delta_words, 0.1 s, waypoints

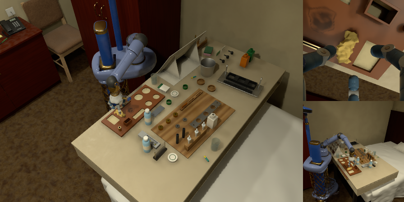R -289 1363 1172, 2 100 1, -71 2 -71, 60, tips 0 -38 147, 33 19 147, -32 19 146. Base. Camera 2332, -4 74 67, 100 5 0

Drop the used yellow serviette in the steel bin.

R left 8 down 2 near 6 tipnear 1t500500500i500500500m500500500 B500500500
